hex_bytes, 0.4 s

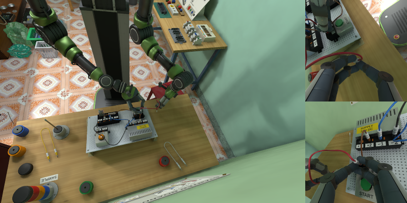R 30 709 358, 59 47 -65, -80 30 -52, 0, tips 0 -3 142, 12 10 147, -12 -1 143. L 136 741 412, -48 78 -40, 26 56 79, 0, tips 0 8 145, 12 -8 146, -12 1 143. Base. Camera 801, 12 86 51, 99 -13 0

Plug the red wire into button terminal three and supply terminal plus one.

80C7FB82A800800800FFF8008008008008008008008008008018037FE800800800FF7800800800800800800800800800800800800
